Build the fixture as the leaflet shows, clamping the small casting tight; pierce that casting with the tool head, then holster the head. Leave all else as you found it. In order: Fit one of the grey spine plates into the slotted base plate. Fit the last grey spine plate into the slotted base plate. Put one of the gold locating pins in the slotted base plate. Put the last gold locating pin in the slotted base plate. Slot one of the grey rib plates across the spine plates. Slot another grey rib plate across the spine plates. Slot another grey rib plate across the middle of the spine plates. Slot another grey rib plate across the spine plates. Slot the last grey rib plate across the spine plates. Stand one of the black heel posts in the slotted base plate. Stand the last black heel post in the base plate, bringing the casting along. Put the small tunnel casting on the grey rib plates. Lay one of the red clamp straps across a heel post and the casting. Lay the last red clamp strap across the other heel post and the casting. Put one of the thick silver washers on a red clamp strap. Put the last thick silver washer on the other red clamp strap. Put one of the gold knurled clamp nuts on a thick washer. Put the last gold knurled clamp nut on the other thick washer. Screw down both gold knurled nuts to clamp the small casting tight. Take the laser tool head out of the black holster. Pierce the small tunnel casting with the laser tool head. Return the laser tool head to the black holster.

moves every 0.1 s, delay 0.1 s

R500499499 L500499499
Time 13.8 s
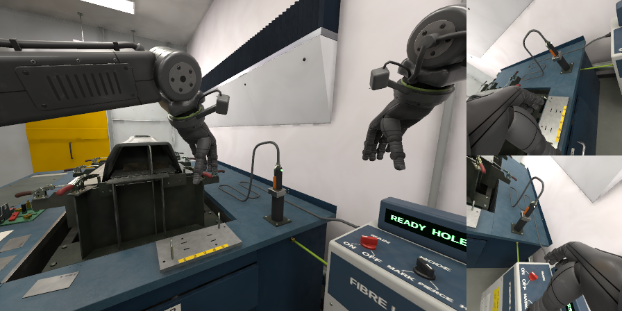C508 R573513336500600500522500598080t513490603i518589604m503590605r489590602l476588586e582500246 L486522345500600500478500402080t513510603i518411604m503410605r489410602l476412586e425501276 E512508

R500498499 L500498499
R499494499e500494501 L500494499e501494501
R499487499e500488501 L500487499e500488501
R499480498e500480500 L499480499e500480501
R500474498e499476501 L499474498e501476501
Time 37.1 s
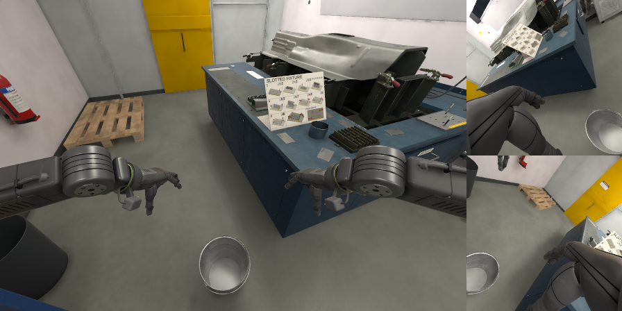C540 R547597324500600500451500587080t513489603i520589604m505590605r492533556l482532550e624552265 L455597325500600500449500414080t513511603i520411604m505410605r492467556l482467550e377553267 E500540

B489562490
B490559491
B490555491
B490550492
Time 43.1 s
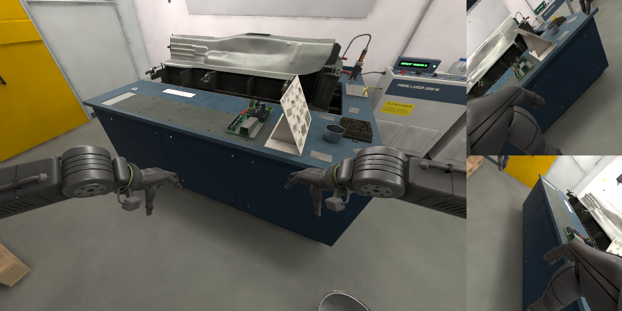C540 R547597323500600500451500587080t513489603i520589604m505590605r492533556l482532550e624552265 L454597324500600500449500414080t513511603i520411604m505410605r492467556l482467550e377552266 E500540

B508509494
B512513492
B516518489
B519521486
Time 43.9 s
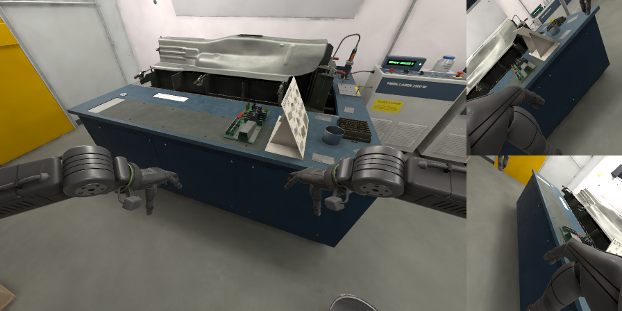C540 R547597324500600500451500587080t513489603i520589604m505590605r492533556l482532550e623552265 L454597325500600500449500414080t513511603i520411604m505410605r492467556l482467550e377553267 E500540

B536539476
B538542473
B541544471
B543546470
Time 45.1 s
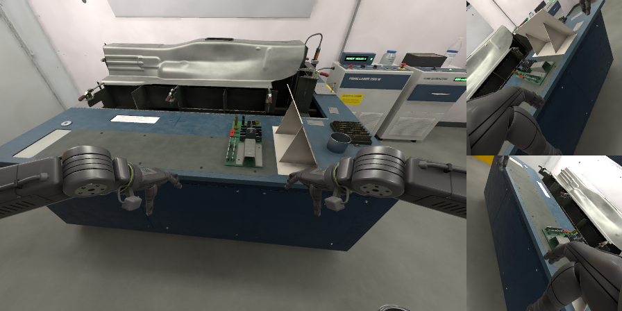C540 R547597324500600500451500587080t513489603i520589604m505590605r492533556l482532550e624552265 L455597325500600500449500414080t513511603i520411604m505410605r492467556l482467550e377552267 E500540

B551554464
B551554465
B550553466
B548551466
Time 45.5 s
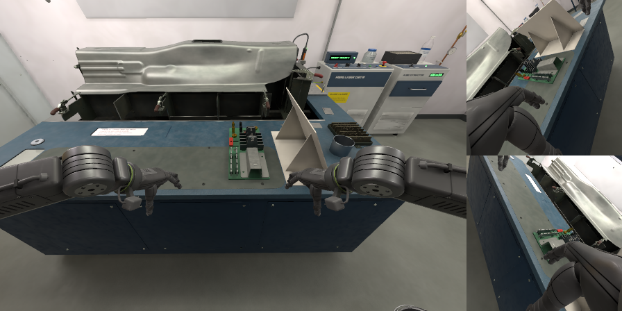C540 R547597324500600500451500587080t513489603i520589604m505590605r492533556l482532550e624552265 L455597325500600500449500414080t513511603i520411604m505410605r492467556l482467550e377552267 E500540

B547550467
B545548469
B543546470
B541543472
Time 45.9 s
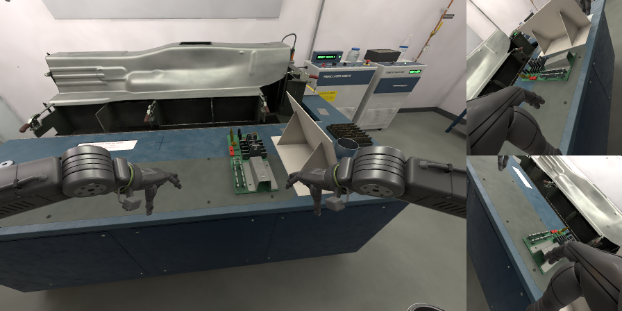C540 R547597324500600500451500587080t513489603i520589604m505590605r492533556l482532550e626552264 L455597324500600500449500414080t513511603i520411604m505410605r492467556l482467550e379552263 E500540

B538541473
B535538475
B532535477
B530532480
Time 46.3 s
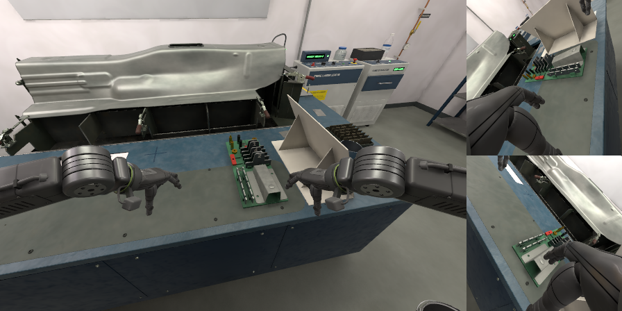C540 R547597323500600500451500587080t513489603i520589604m505590605r492533556l482532550e624552265 L455597324500600500449500414080t513511603i520411604m505410605r492467556l482467550e377552266 E500540

B526529482
B523525484
B519521486
B515517489
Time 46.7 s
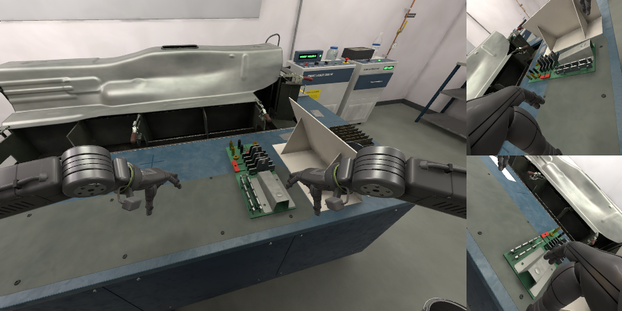C540 R547597323500600500451500587080t513489603i520589604m505590605r492533556l482532550e624552265 L455597324500600500449500414080t513511603i520411604m505410605r492467556l482467550e378552266 E500540

B512513492
B508509494
B504505497
hold
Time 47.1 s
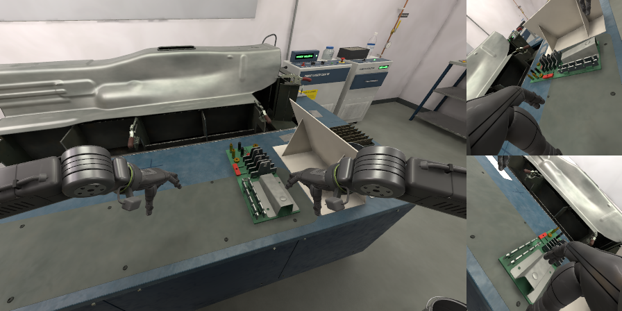C540 R547597323500600500451500587080t513489603i520589604m505590605r492533556l482532550e624552264 L455597324500600500449500414080t513511603i520411604m505410605r492467556l482467550e377552266 E500540

hold
hold
hold
hold
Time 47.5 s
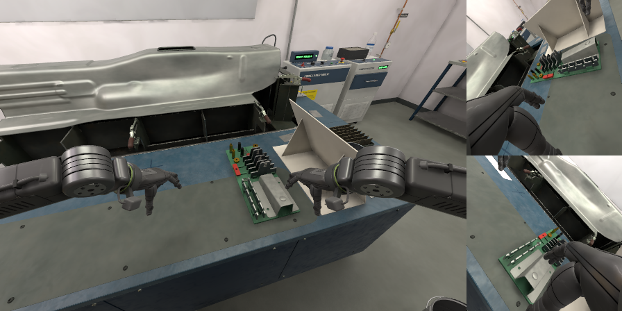C540 R547597324500600500451500587080t513489603i520589604m505590605r492533556l482532550e623552265 L454597324500600500449500414080t513511603i520411604m505410605r492467556l482467550e377553267 E500540

hold
hold
L517502506500505500500t500497501i500505501m500503500
L533505514500511500500t500492501i500511501m500508500
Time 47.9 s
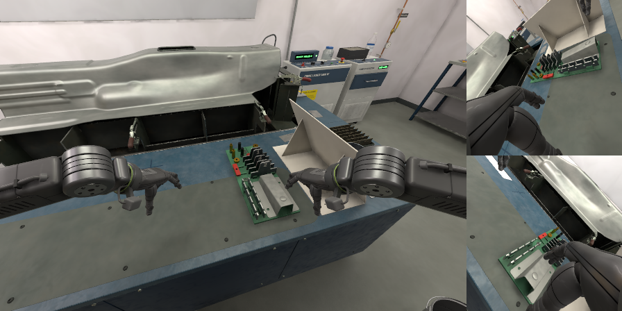C540 R547597324500600500451500587080t513489603i520589604m505590605r492533556l482532550e624552265 L456597325500600500448500414080t513510603i520412605m505411605r492467556l482467550e378552268 E500540

L549507521500516500500t500488501i500514501m500512500
L556508524500518500500t500488500i500512500m500512500
L560509525501519500500t500489500i500511500m500512500e542501554
L561509525501520499500t500488500i500511500m500512500e545502550
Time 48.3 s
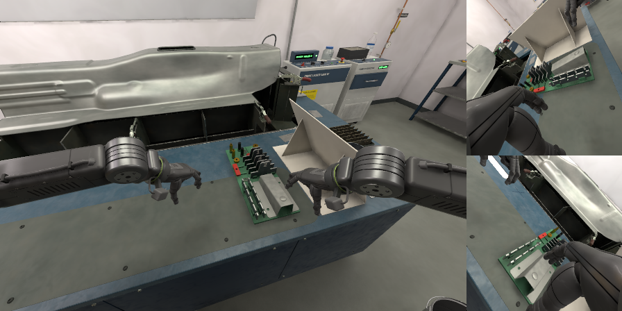C540 R547597324500600500451500587080t513489603i520589604m505590605r492533556l482532550e623552265 L473600333499600499432499426056t513496604i520429606m505426605r492467556l482467550e389553285 E500540

L561509525501520499500t500486500i500511500m500512500e548503546
L561509525501520499500t500488500i500512500m500512500e552504542
L561509525501520499500t500490500i500512500m500512500
L561508525501520499500t500490500i500506500m500511500
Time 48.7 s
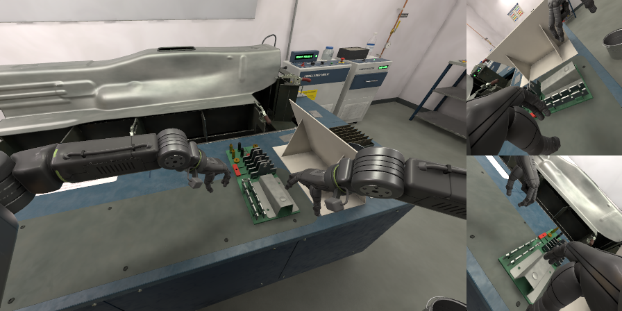C540 R547598324500600500451500587080t513489603i520589604m505590605r492533556l482532550e623552265 L494604342499600499417499445026t513481605i520443606m505441605r492467556l482467550e406554300 E500540

L561509526501519499500t500497500i500504500m500505500
L560511525501519499500t500496500m500503500
L555517523501518499500t500497499i500504499m500502499
L547523519501515499500t501485495i499509497m499508497r500500498l500500498
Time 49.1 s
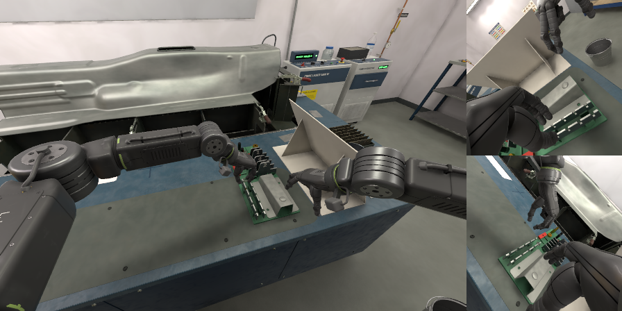C540 R547598323500600500451500587080t513489603i520589604m505590605r492533556l482532550e623552265 L514608350499600499406499465015t513475605i520448606m505447605r492467556l482467550e427559309 E500540

L531530513502510499500t500497499i500502499m500502499r500500499l500500499
L515532506t501490497i499504499m500505498r500499498l500500499
L504524502t499506503i501495502m500496502r500500501l500500501
L499513499t499505502i501496501r500500501
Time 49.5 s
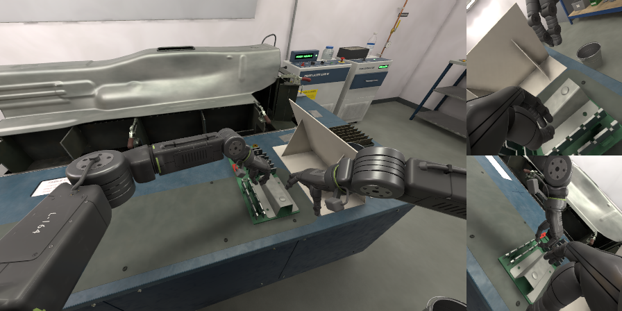C540 R547598323500600500451500587080t513489603i520589604m505590605r492533556l482532550e623552265 L522618354500600500404500474002t513467602i519452604m505452604r492466555l482467549e437566311 E500540

L499504499m500496502
hold
hold
hold
hold
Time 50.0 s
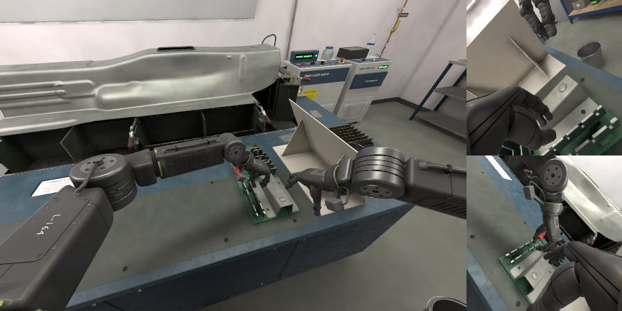C540 R547598323500600500451500587080t513489603i520589604m505590605r492533556l482532550e623552265 L523619354500600500404500473012t512473604i520448605m505448605r492466556l482467550e437567311 E500540

L498499499
L497499499
hold
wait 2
L499510499e502503500
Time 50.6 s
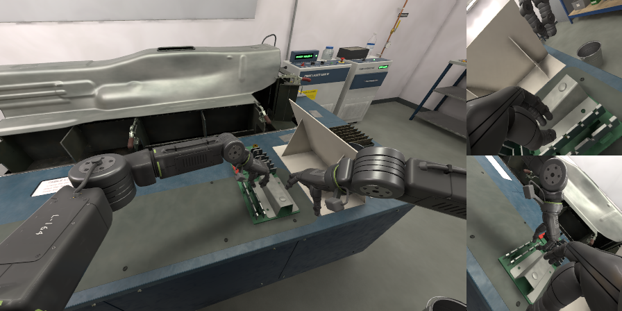C540 R547598323500600500451500587080t513489603i520589604m505590605r492533556l482532550e623552265 L522619354500600500404500473012t512473604i520448605m505448605r492466556l482467550e436567311 E500540

L499521500e504509499
L498526500e505513499
L499525500e505514498
L499523499
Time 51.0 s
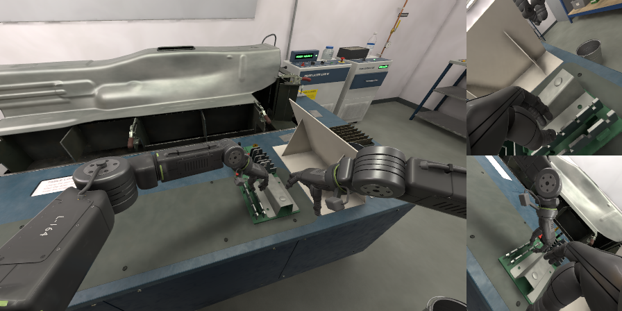C540 R547597323500600500451500587080t513489603i520589604m505590605r492533556l482532550e623552265 L522626354500600500404500473012t512473604i520448605m505448605r492466556l482467550e437570310 E500540

L499520499500500500500
L499514499
hold
hold
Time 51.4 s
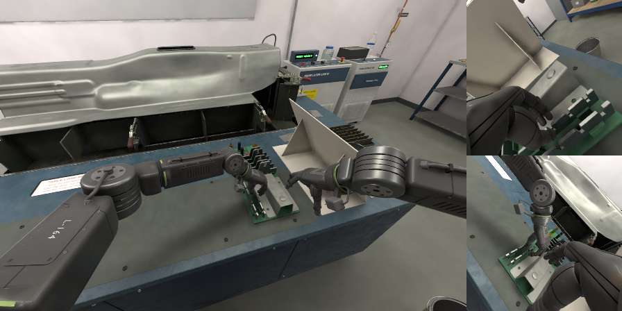C540 R547597323500600500451500587080t513489603i520589604m505590605r492533556l482532550e623552265 L522632354500600500404500473012t512473604i520448605m505448605r492466556l482467550e438573310 E500540

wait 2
Lt500495500i500504500m500505500
hold
Lt500495500i500505500m500506500
Lt500495500i500505500m500506500
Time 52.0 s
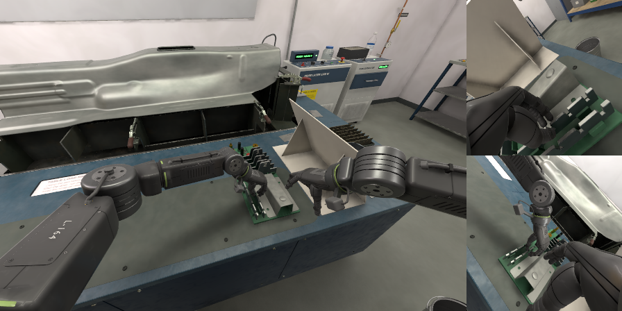C540 R547597323500600500451500587080t513489603i520589604m505590605r492533556l482532550e623552265 L522632354500600500404500473005t512469604i520451605m505452606r492466556l482467550e438573310 E500540

Lt500501500i500505500m500506500
Lt500501500i500505500m500501499
Lt501492497i499502499m500503497r500500499
Lt502483494i498502498m500504497r500500498l500500498
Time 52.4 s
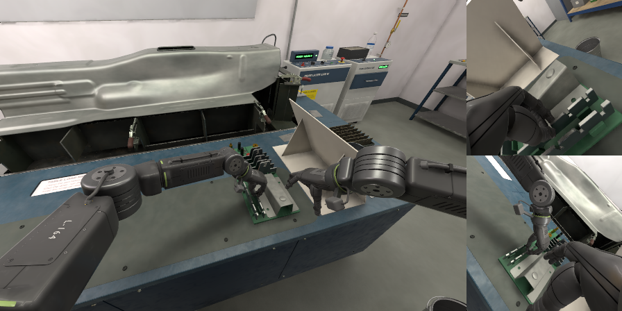C540 R547597323500600500451500587080t513489603i520589604m505590605r492533556l482532550e623552265 L522632354500600500404500473002t512471605i521456606m505456606r492466556l482467550e438573310 E500540

Lt502479492i498505497m499507496r500500497l501500498
Lt501483493
Lt501485494i499507497m499509496r500500498l501500498
Lr500500498
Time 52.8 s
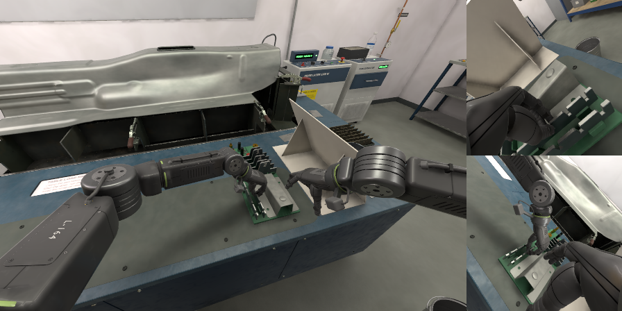C540 R547597323500600500451500587080t513489603i520589604m505590605r492533556l482532550e623552265 L522632354500600500404500473000t513466604i520455605m505455605r492467552l483467547e438573310 E500540

Li498507497r500500498l500500498
hold
Lr500500498l500500498
hold
R498500500500499500500t500503501i500495501m500497500 L499497499t500490496i499505498m500506497r500500498l500499498
R494501504500494500500t500508501i500489501m500492500 L499485499r500499498
R488503509500487500500t500512501i500486501m500488500 L499471499
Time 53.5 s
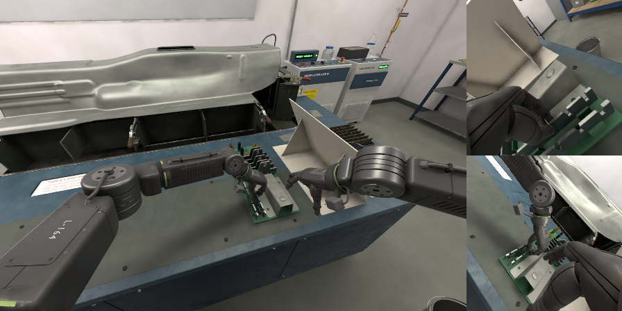C540 R546597324500600500449500586079t513493604i520583605m505586605r492533556l482532550e623552265 L522631354500600500404500473000t513467604i520455605m506455606r492466549l482466544e438573310 E500540

R484504513500482500500t500512500i500488500m500488500 L498457498i499504498l500499499
R481505515501479500500t500511500i500489500m500488500 L495451497500499500500t500488496r499499499e490473503
R480505515501478500500t500512500i500489500m500488500 L484451492500495500500t500487495i499505498m499507496e477470500
R480505515501477500500t500514500i500489500m500488500 L471457486500491500500t500485494i499506498m499508496l500499500e465472496
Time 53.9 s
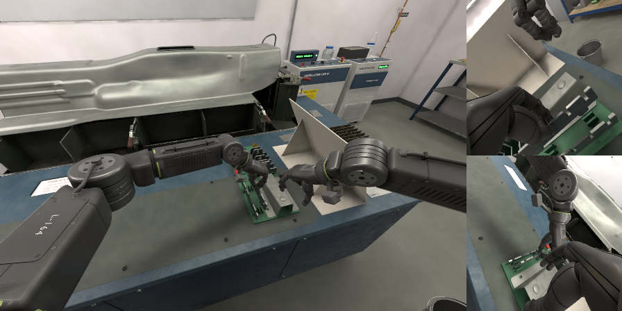C540 R540599329500600500430500572049t513508605i520568606m505571605r492533556l482532550e620552272 L520616354500600500404500472000t513467604i519455605m506455605r492465547l482465543e434564310 E500540

R480505515500477500500t500512500i500488500m500488500 L456468479499486500500t500485494i499507498r500499499e451476489
R479505516500477501500t500510500i500488500m500488500 L446477475499483500500e443481482
R479505516501477500500t500510500i500494500m500489500 L441484473499481500500e441482477
R480505516501477500500t500503500i500496500m500495500 L440487472499481500500
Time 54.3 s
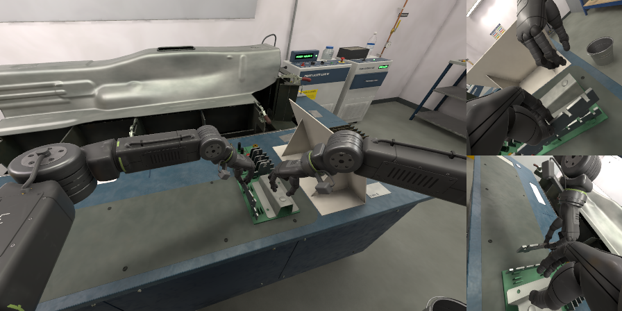C540 R534602335500600499413500550021t513521605i520554606m505556605r492533556l482532550e614553280 L504607347500600501411500455000t513467604i520455605m506455606r492464547l482465543e415557305 E500540

R481505516501477500500t500504500m500496500 L440487472499480500500
R481505516500477500500t500503499i500496499m500498499 L439487472499480500500
R481506516501477500500t501516495i499491497m500492497r500501498l501501498 L439487472499480500500
R480506516501477500500t500503499i500498499m500498499r500501500l501501500e471507527 L439488472499481501500
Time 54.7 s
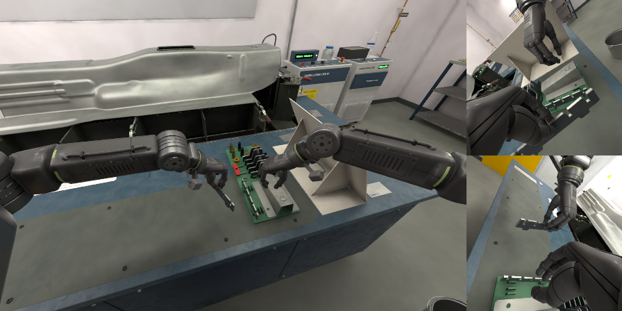C540 R528603341500600499403501524009t513528603i520549605m505551604r492534555l482533550e607556289 L484602338501600501424501435000t513467604i520455605m506455606r492464547l482465543e396553293 E500540

R480506516501478501500t501510497i499496499m500495498r500500499l500501499e471506525 L440488472499481501500
R480507516500478501500t499494503i501505502m500504502r500500501l500500501 L440488472499481501500
R481509516500477500500t499494502 L443488473499481500500
R481510516501477500500t499493502i501504501 L449489476499483500500
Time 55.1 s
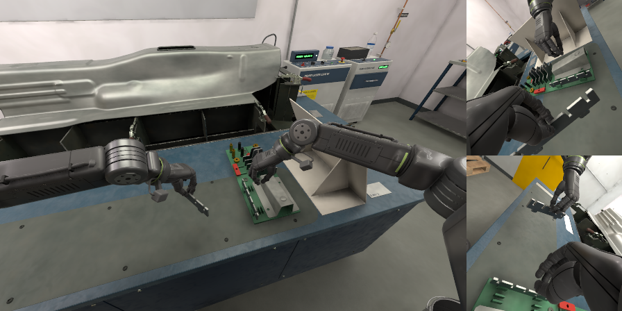C540 R521606347500600499400500498009t513529604i520551605m505551605r492534555l482533550e596558298 L463599329501600501440501420000t513467604i520455605m506455606r492464547l482465543e382552275 E500540

R483515515501479500500 L465492483499488501500
R485520513501482500500 L481496490
R490528508501487500500
R495531504
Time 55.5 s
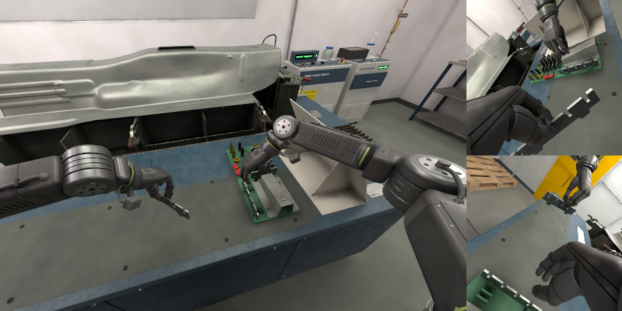C540 R516612352500600500403500475013t512527604i520552605m505552605r492534556l482533550e585563304 L454597325500600500449500414000t513467604i520455605m506455606r492464547l482465543e377553266 E500540

R499523500
hold
hold
R500500499
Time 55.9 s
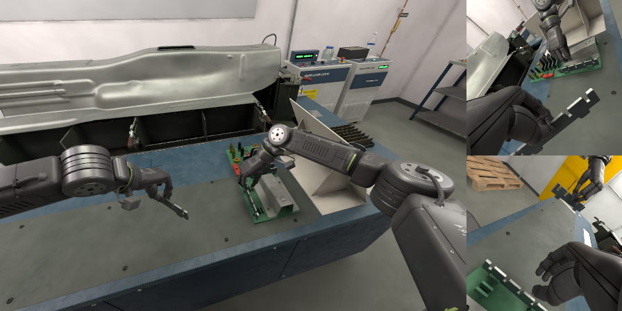C540 R515618352500600500404500473013t512527604i520552605m505552605r492534556l482533550e584567304 L454597324500600500449500414000t513467604i520455605m506455606r492464547l482465543e377553266 E500540

hold
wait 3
R502499498 L502498499
hold
L502499499
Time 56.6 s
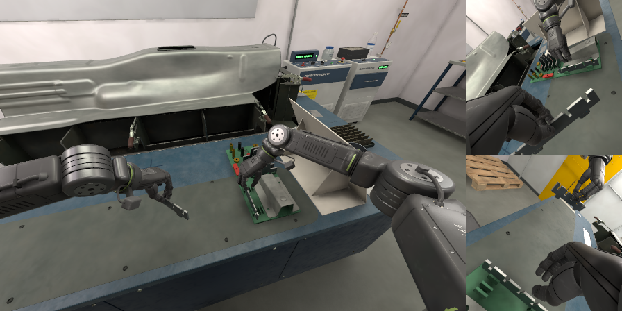C540 R515618352500600500404500473013t512527604i520552605m505552605r492534556l482533550e584567304 L454597324500600500449500414000t513467604i520455605m506455606r492464547l482465543e377553266 E500540

hold
hold
hold
R502511499 Lt499485494i499506497r500499500
R503522499e496509500
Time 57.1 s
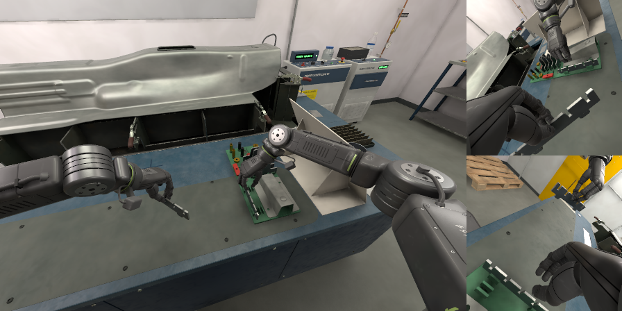C540 R515619352500600500404500473013t512527604i520552605m505552605r492534556l482533550e584567304 L455597324500600500449500414000t513467604i520455605m506455606r492464547l482465543e377553267 E500540

R503528499499500500500e494512500
R502526499e494513499
R501524498e494512500 Li498505498m499509495
R501521498
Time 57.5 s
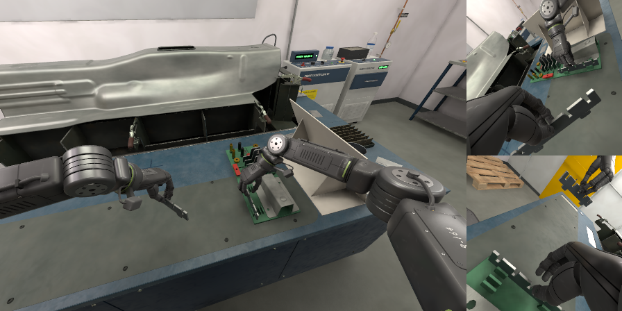C540 R516629352500600499404500473013t512527604i520552605m505552605r492534556l482533550e582572304 L455597324500600500449500414000t512467604i520456605m506455606r492464547l482465543e377553266 E500540

R501514499
R501507499 L501498499
hold
hold
